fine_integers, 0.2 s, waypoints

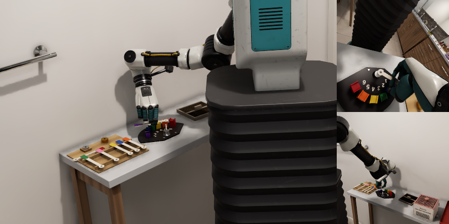R 363 -406 50, 1 1 -100, -27 96 1, 1, tips 17 34 106, 19 56 108, 6 44 69, -10 41 61, -21 40 55. Base. Camera 81 1389 840, 12 -92 -38, -99 -9 -9
36307,-40610,4955,-4287,31051,143,87,1729,3429,10629,1857,5623,10759,625,4408,6873,-956,4100,6109,-2127,4011,5529,0,0,0

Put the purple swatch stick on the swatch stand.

36233,-40606,4840,-4329,31094,91,0,1741,3647,10534,1858,5393,10673,620,4411,6868,-963,4115,6088,-2099,4014,5532,1,-3,1
